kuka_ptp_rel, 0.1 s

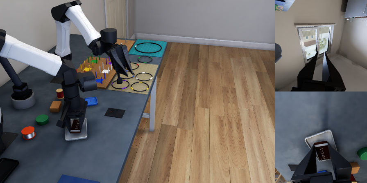R joints 32 9 115 54 85 -70, 320 -167 29, -2 9 -100, -98 -21 0, 39. L joints 25 13 121 -47 60 -9, 503 10 201, 58 -82 4, 80 57 19, 20. Camera 696 -884 690, -15 83 -53, 98 18 0

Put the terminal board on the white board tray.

R: PTP_REL {A1 -0.18, A2 0.19, A3 0.61, A4 -0.86, A5 -0.10, A6 -0.02}
R: GRIP(28.7)
